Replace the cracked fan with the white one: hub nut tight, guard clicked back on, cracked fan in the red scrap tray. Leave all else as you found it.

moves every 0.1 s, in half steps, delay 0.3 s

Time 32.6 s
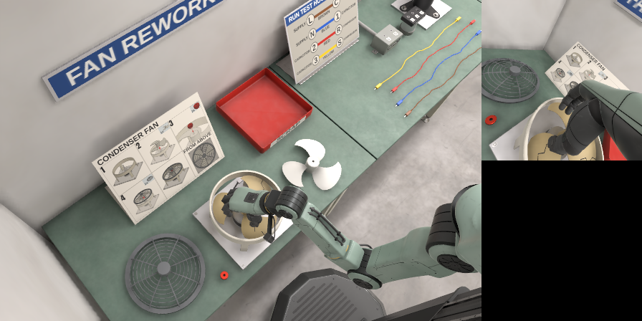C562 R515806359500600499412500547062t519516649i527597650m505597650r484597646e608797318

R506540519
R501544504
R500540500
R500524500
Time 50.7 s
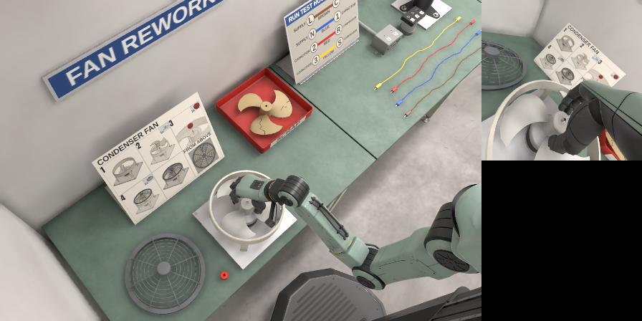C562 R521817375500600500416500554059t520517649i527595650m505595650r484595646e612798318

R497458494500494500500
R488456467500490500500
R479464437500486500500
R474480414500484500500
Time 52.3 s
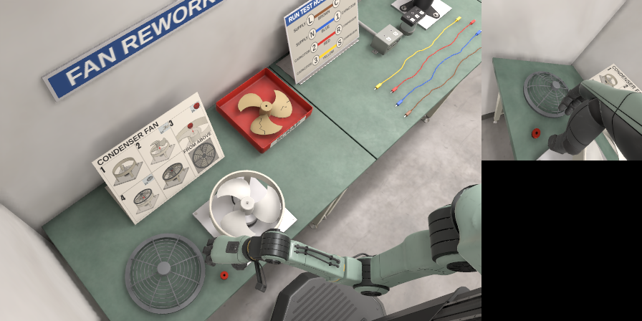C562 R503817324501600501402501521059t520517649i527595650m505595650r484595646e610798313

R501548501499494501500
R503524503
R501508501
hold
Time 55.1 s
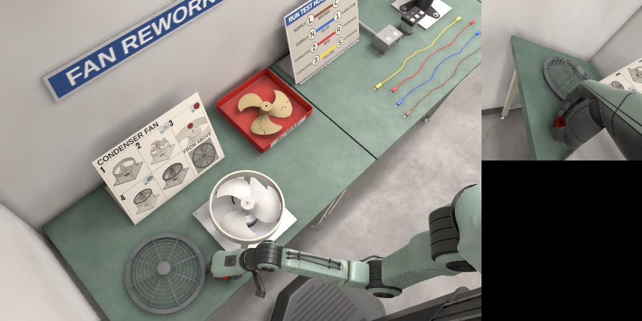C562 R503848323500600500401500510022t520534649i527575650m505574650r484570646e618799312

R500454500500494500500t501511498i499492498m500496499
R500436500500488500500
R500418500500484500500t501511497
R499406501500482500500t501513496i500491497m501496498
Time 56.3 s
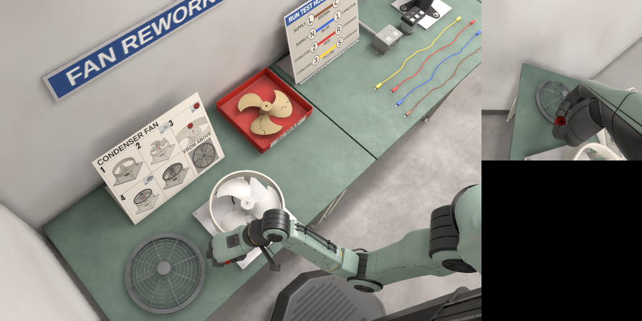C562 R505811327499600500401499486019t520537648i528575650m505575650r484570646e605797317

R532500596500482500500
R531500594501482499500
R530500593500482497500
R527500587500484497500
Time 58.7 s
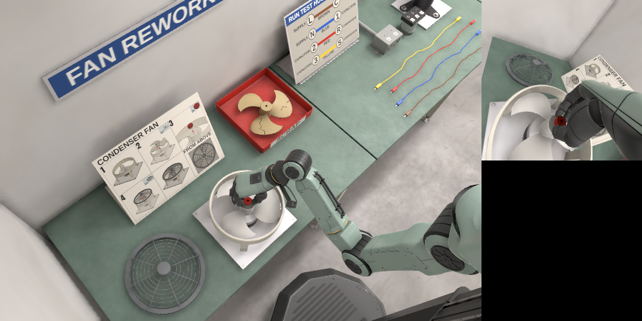C562 R521811375500600500400500501019t520537648i528574650m506575649r484570646e606796327

R499500501501556501500
R499496501500526500500
R500494503
hold
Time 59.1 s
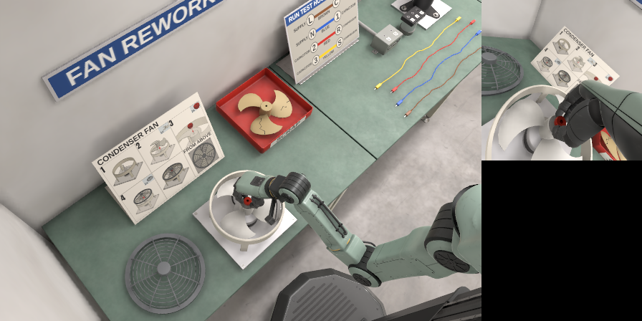C562 R520811375500600500421500561019t520537648i528574650m506574649r484570646e609797320

R500494500
hold
hold
Rt501508498i499495498m500498499
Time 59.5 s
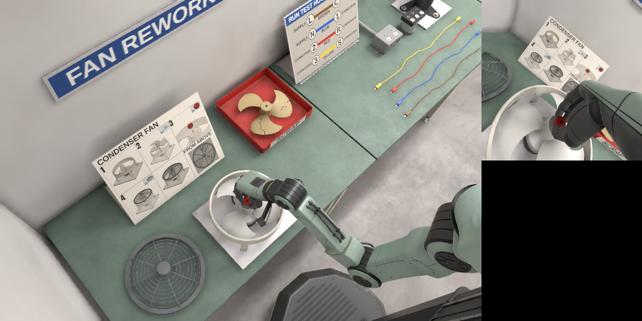C562 R520811375500600500429500570019t520536648i528574650m506574649r484570646e608798319

Rt500501500i500501500m500501500
Rt500499500r500501500
R501496501m500501500
Rt500500499i500501500m500501500r500502500
Rt500499500i500501500m500502500r500502500
Rt500496500i500505500m500505500r500506500
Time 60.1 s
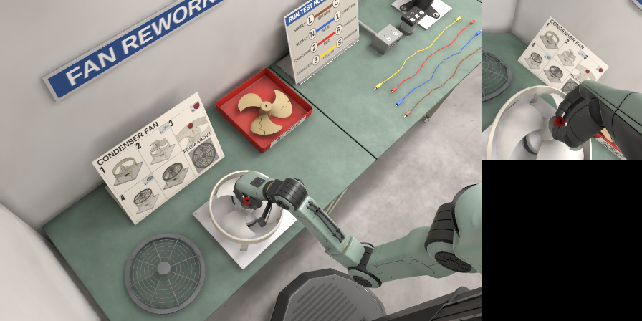C562 R520810375500600500429500570022t520535649i528575650m505576650r484570646e608797319

Rt500491500i500509500m500508500r500511500
Rt500489500i499511500m500510500r500511499
Rt500489500i499511500m500511500r500512500
Rt500494500r500511500
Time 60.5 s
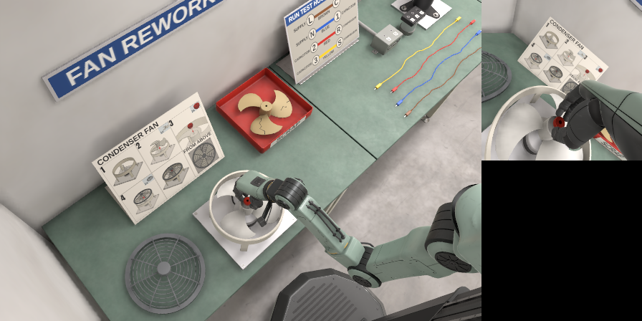C562 R520810375500600500429500570026t520533648i528577650m505578650r484573646e608797320

Rt500498500
hold
hold
R487502507500496500500
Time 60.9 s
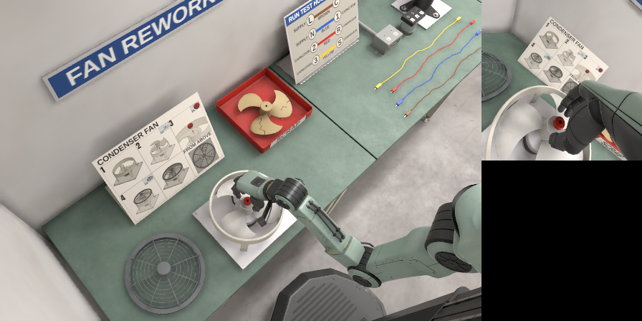C562 R520810375500600500429500570051t520521648i527591650m505591650r484588646e608797320

R461506520500492500500
R453506523500488500500
R463504513500486500500
R473502512501486501500t499509500
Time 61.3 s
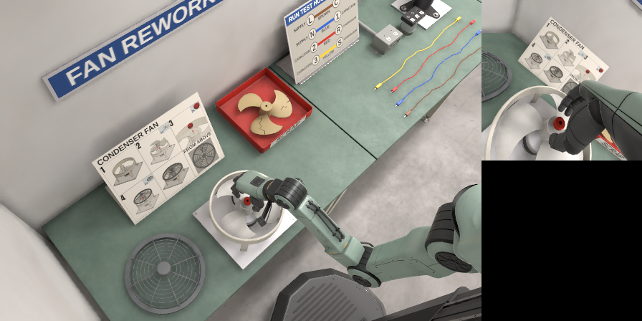C562 R520810375500600500428500570052t520521648i527592650m505592650r484592646e607797320

R480502516501486501500t497512500
R487502521501486501500t495515499
R498500524501486501500t492514499
R508500523501488501500t489509499
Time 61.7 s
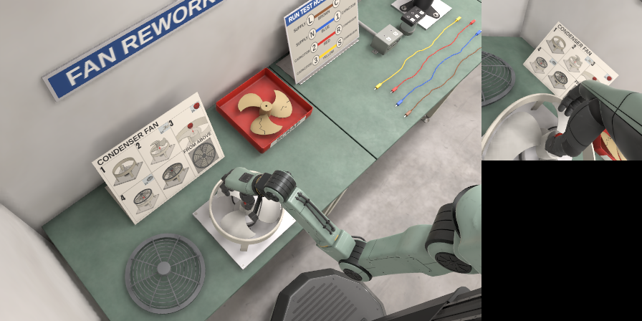C562 R511811378501600499421501562062t524511649i527592650m505592650r484592646e601796324

R518500519t487503499
R524502511500498500500t491497500
R524502499t495493501
R522502491t499491501
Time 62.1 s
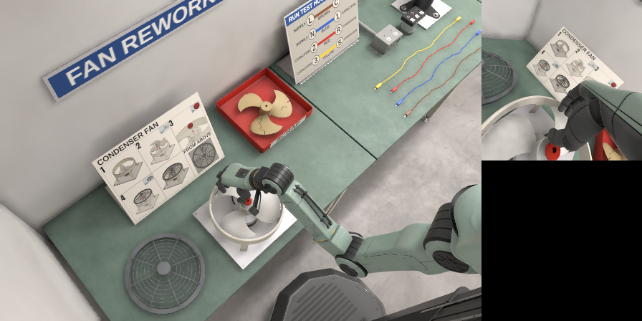C562 R509811382500600500416500554043t522530648i527592650m505592650r484592646e600795327

R517502484t502490501
R512502481t505489501
R505502476t508489502
R495500474t511491502
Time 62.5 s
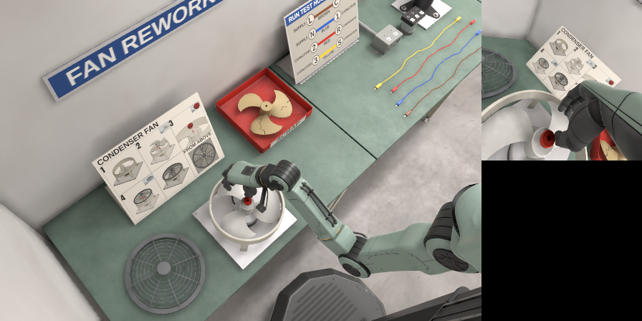C562 R514811383500600500416500554043t512529647i527592650m505592650r484592646e602796326

R485500475t513496501
R476500484t514502501
R475500496t511507500
R476500506t507511500
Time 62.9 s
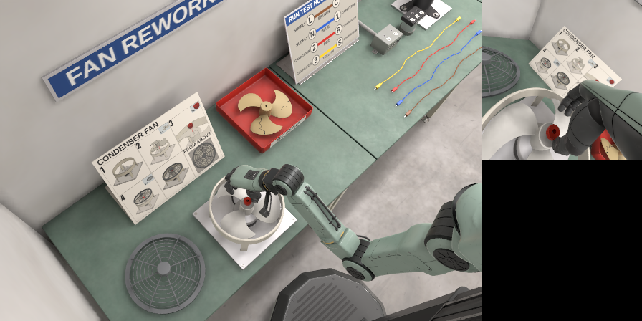C562 R516811380500600500416500554058t511515648i527592650m505592650r484592646e604796324

R480500516t502513499
R488498522t498513499
R498498524t495511499
R506500524t493507500
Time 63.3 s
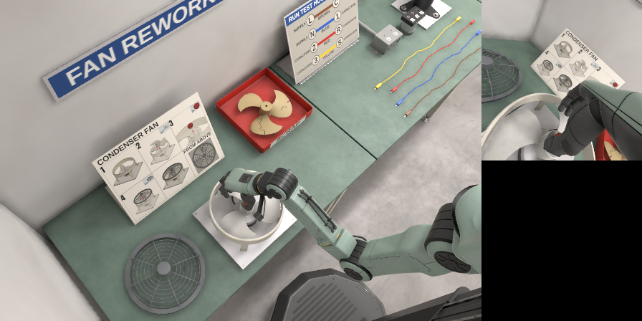C562 R511812378500600500416500554061t527512649i527592650m505592650r484592646e602796324

R515500522t491501500
R524502513t488497500
R525502501t487492501
R524504491t489488501
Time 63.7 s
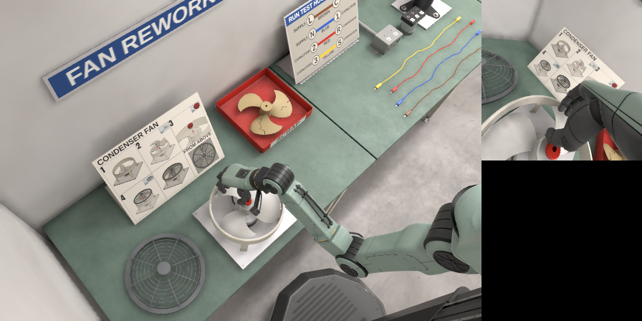C562 R510811382500600500416500554045t530528648i527592650m505592650r484592646e600795327

R523504484t494484502
R515504478t499482502
R505504473t504484502
R495502474t508490501
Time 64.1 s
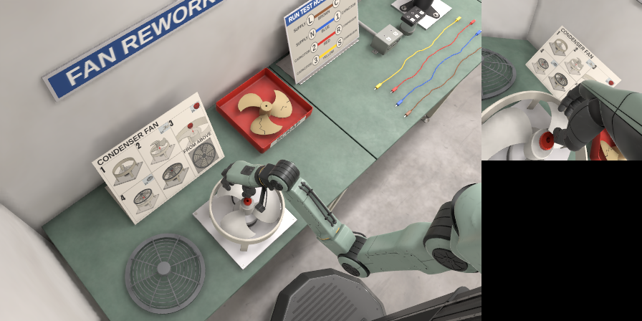C562 R514811384500600500416500554039t515533647i527592650m505592650r484592646e602796326

R486500480t511496501
R479500489t511501501
R476500498t510506501
R476500506t507510500
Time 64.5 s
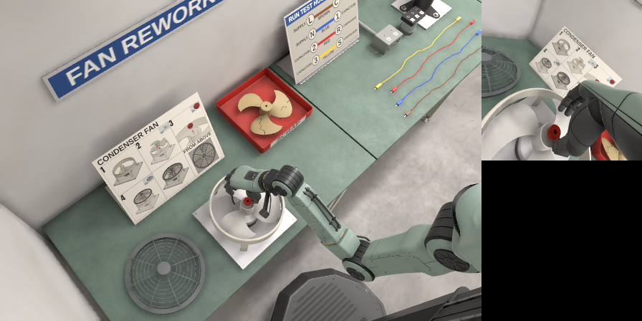C562 R516812379500600500416500554060t511513648i527592650m505592650r484592646e605796324

R478500515t503514500
R487500521t499516500
R496498525t495517499
R505500526t493512499
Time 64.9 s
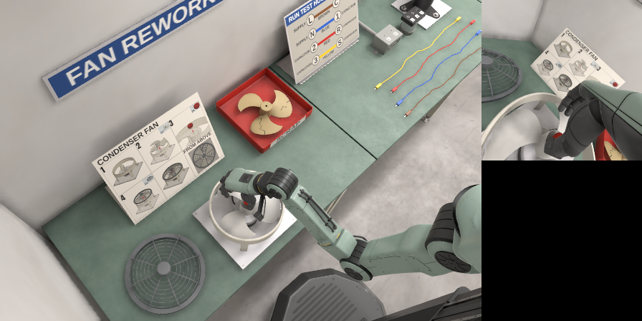C562 R511812378500600500416500554066t524507649i527592650m505592650r484592646e602796325

R515500525t490509499
R524500516t488502500
R525502504t489495500
R523502489t491490501
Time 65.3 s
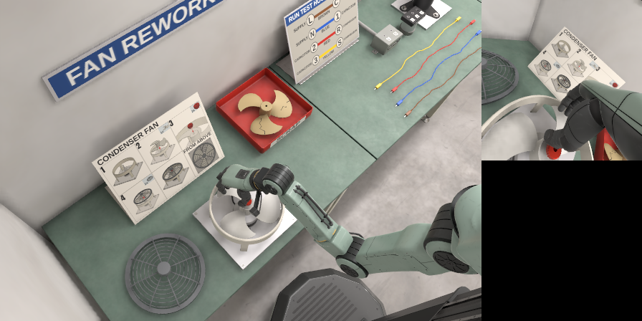C562 R509812381500600499416500554050t531522649i527592650m505592650r484592646e600795327

R520502481t494487501
R515504478t499484502
R506504475t504483502
R495502474t508485502
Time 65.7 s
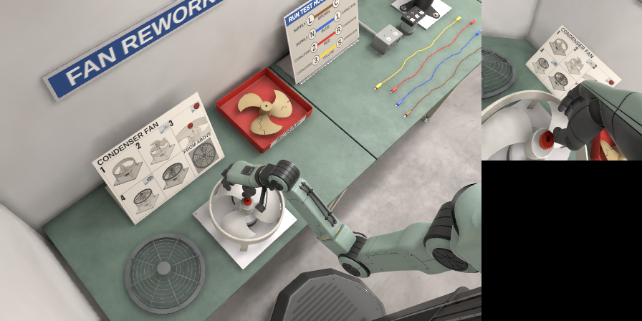C562 R514811384500600500416500554038t515535646i527592650m505592650r484592646e602796326

R485500478t512491502
R478500485t513498501
R475500496t512505501
R476500506t509510500
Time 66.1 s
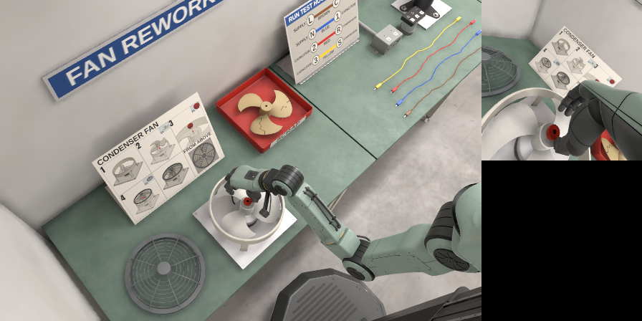C562 R516812380500600500416500554058t509515648i527592650m505592650r484592646e605796324

R481500515t504513500
R487500521t500515500
R495498524t496515500
R505500523t493511499
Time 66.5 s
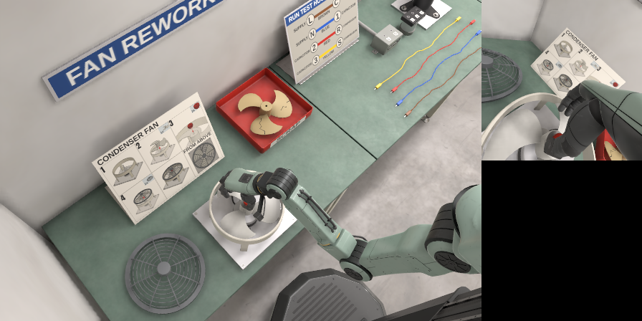C562 R511812378500600500416500554065t525508649i527592650m505592650r484592646e602796324

R516500523t491508499
R522500518t489503500
R527500505t487496500
R526502492t488491501
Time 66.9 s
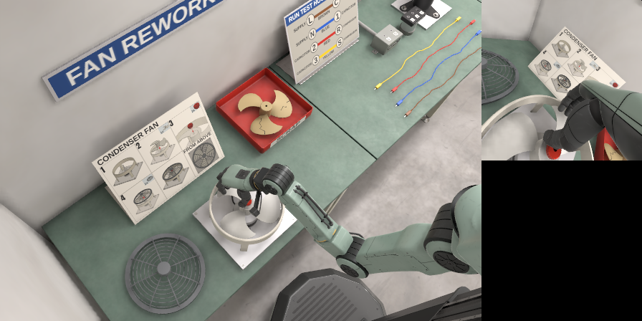C562 R510812381500600500416500554049t532524649i527592650m505592650r484592646e600795326

R522504482t491486501
R515504478t497483502
R506504475t503482502
R506504475t506486502
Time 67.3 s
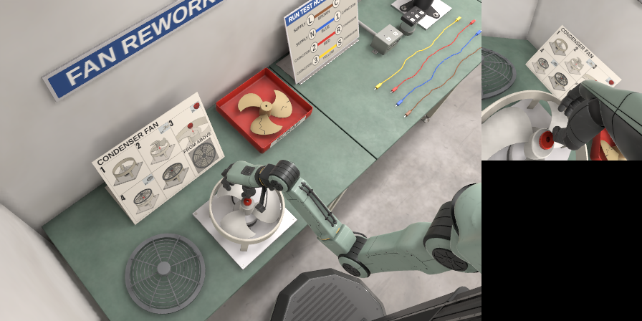C562 R514811384500600500416500554038t517535646i527592650m505592650r484592646e602796326

R516502474t510492501
R520500481t509498501
Rt504505500
Rt501507500
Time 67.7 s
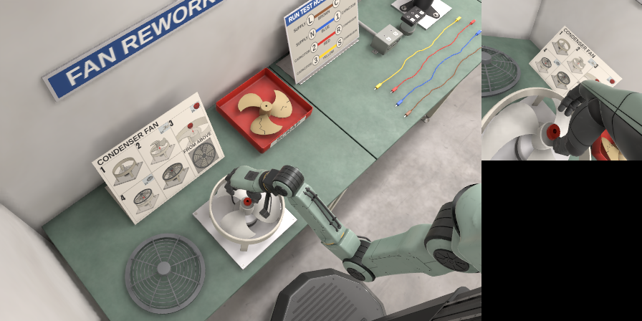C562 R516812379500600500416500554058t511515648i527592650m505592650r484592646e605797323

R500500500
Rt500503500
R487500501t500502500
R469500505
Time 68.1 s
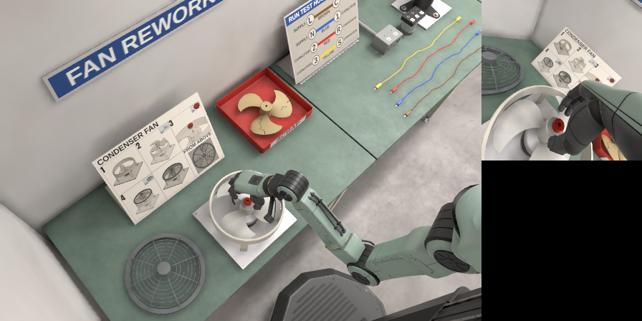C562 R519812377500600500416500554056t519517649i527592650m505592650r484592646e608797321

R460500507
R466500507
R473500512t501510499
R478500518t499515499
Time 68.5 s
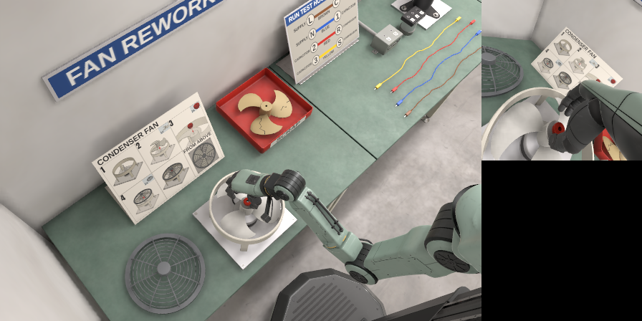C562 R516812377500600500416500554056t519517649i527592650m505592650r484592646e606797323

R485500525t496517499
R495500530t493517499
R509500527t490510499
R518500522t488505499
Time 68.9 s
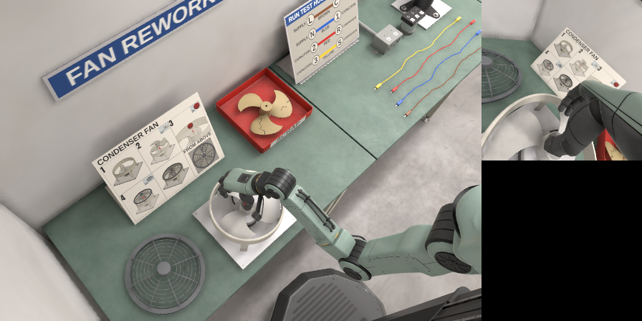C562 R510812378501600499416501554061t526512649i527592650m505592650r484592646e601796325

R528500518t492497500
R535500519t496494500
R537500507t499493501
R533502483t503493501
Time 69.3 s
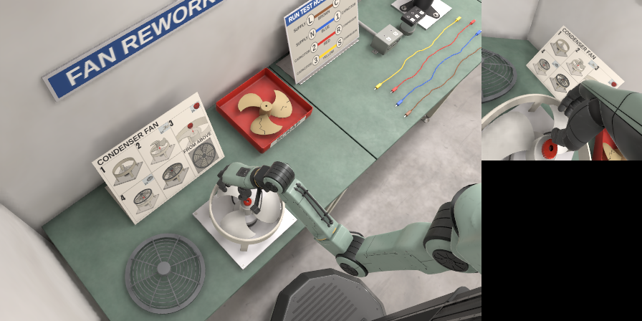C562 R511812383500600500416500554041t519532647i527592650m505592650r484592646e600795327

R521500467t504494501
R506500456
R497500465t502498500
R498500483
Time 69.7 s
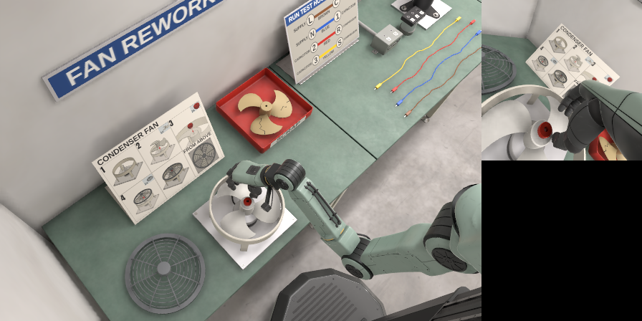C562 R518812384500600500416500554048t516524648i527592650m505592650r484592646e605796325

hold
hold
hold
R500500500
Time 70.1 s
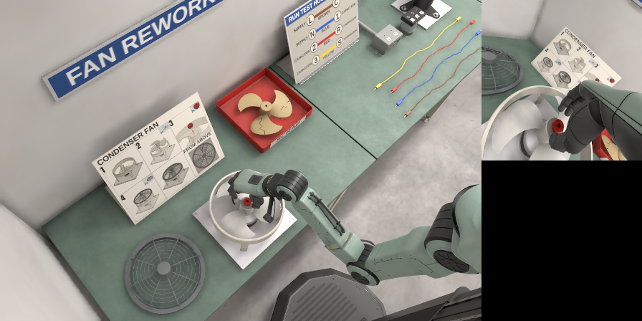C562 R519812377500600500416500554052t519521649i527592650m505592650r484592646e608797321

R504500496t500504500i500495500m500497500r500496500
R512500489t500507500i500492500m500493500r500493500
R513500488500484500500t500510500i500489499m500490500r500490500
R507500493500454500500t500511500i500489500m500489500r500489500
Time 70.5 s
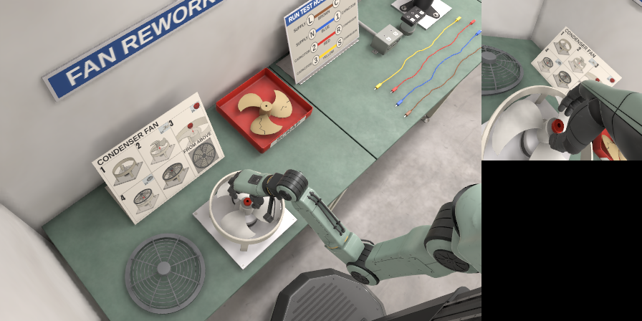C562 R519812377500600500416500554052t519520649i527592650m505592650r484592646e608797321

R503500500500436500500t500510500i500494500m500490500r500495500
R500500503500430500500t500503500i500495500m500495500r500495500
R500500503499430499500t500503500m500496500r500496500
R501500501499430499500t500503499i500496499m500499499r500494500
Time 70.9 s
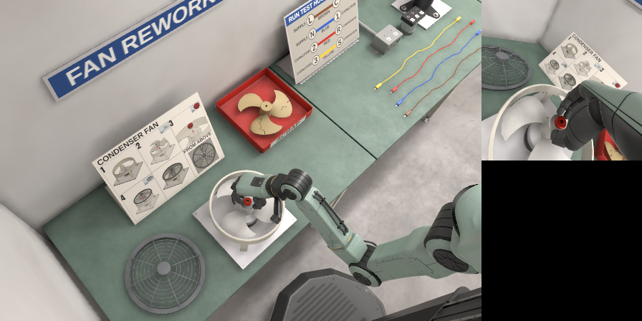C562 R521812375500600500411500545035t519528649i527582650m505583650r484584646e609797321

R501500501499446501500t501515496i500491497m500496498r500494500
R501500501499474501500t502525491i499485495m500493497
R500498500499514499500i499485495
R499498499499554499500t501523492i499484495m500493498r500498500
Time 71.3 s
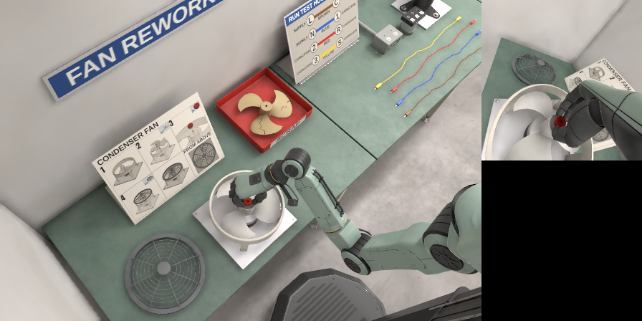C562 R521812375500600501401500487022t520535649i527577650m505576650r484576646e603795330

R497498500500576500500t501521493i499485495
R497498500501578501500t503518495i499488496m501494498
R499500501503574500500t504517495i499489497
R499500501501572499500t504514496i499491497m501495498
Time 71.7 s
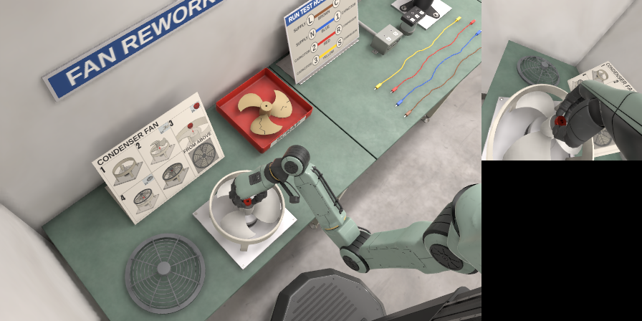C562 R521812375500600500401500487019t519538648i527575650m505575649r484571646e604796329

R499498501500570500500t504512497i499492498m500496499
R500500503501570501500t505511497i499493498
R500500503501572499500t504510498
R500500503501576499500t504507499i500495499m500497499
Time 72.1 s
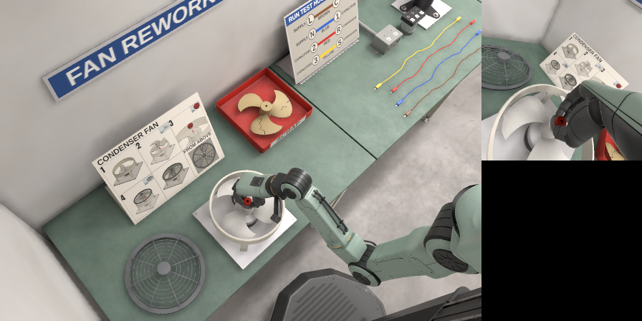C562 R520812375500600500413501550019t517537648i527574650m505575650r484570646e609797320

R500500503500578500500t504505499i500496499m500498499
R501498501500564500500t505505499i499497499
R503500500501534499500i499498499
Rt502506499i499497499
